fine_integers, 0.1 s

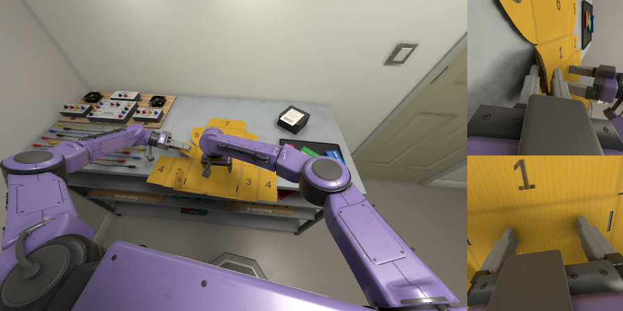R 485 166 866, 12 1 -99, 12 -99 0, 93. L 549 337 888, 23 -87 -44, -29 -50 82, 21. Base. Head 13 53. Camera 118 15 1474, 59 13 -80, 22 -98 0
48483,16552,86625,-31235,-1835,-1933,9329,54882,33715,88838,20503,-1626,4220,2065,0,0,0,2193,9247

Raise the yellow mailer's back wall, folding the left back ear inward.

48569,16623,85414,-31258,-1827,-1966,9368,55180,33395,88513,20426,-1687,4171,1067,9,0,-5,2175,9230
